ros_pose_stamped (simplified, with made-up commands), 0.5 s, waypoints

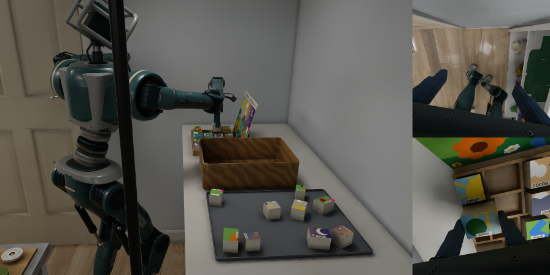R 607 -157 78, 0 0 -100, -77 -64 0, 55. L 379 263 191, 0 0 -100, 42 -91 0, 110. Base. Camera -786 -1079 630, 76 54 -35, 58 -81 1
right_pose: {position: {x: 0.6065, y: -0.1573, z: 0.0784}, orientation: {x: -0.907, y: 0.422, z: -0.002, w: 0.000}}
right_gripper: {position: 0.0547}
left_pose: {position: {x: 0.3789, y: 0.2627, z: 0.1907}, orientation: {x: 0.976, y: 0.216, z: -0.002, w: 0.002}}
left_gripper: {position: 0.1100}
base: {forward: 0.0000, left: 0.0000, turn_left: 0.000}

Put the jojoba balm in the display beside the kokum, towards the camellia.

right_pose: {position: {x: 0.6061, y: -0.1572, z: 0.0526}, orientation: {x: -0.905, y: 0.425, z: -0.002, w: -0.003}}
right_gripper: {position: 0.0528}
left_pose: {position: {x: 0.3788, y: 0.2627, z: 0.1908}, orientation: {x: 0.978, y: 0.210, z: -0.002, w: 0.001}}
base: {forward: -0.0001, left: -0.0002, turn_left: 0.000}
